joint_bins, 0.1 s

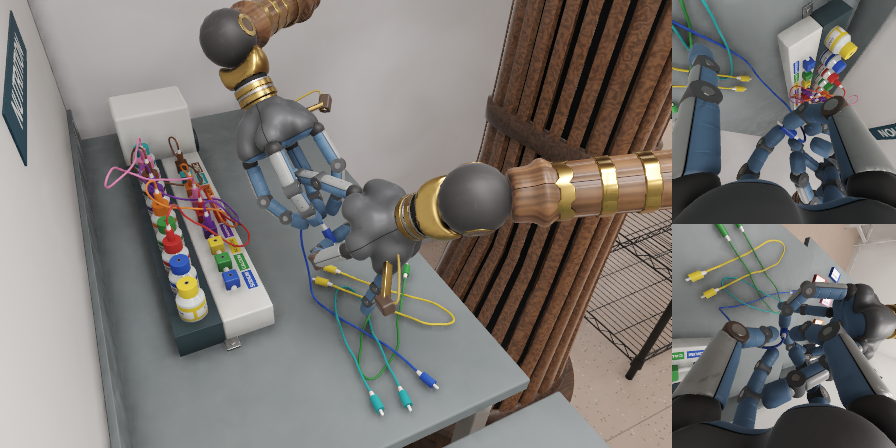R joints 40 32 -83 90 67 -75 -19, 570 79 1084, -15 62 -77, 56 70 45, 28, tips 0 -24 179, 24 0 179, 0 24 179, -24 0 179. L joints 82 44 -121 100 78 -39 -146, 561 106 1039, 26 -72 -65, 94 34 0, 6, tips 0 13 161, 123 0 175, -2 -13 162, -120 0 176. Torso joints 708. Base. Camera 861 629 1562, -40 -67 -63, -86 51 1

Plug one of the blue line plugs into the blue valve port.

129 128 127 129 128 127 128 37 128 128 128 128 128 128 128 128 128 128 128 128 128 128 128 128 127 128 129 0 128 128 128 128 128 128 128 128 128 128 128 128 128 128 128 128
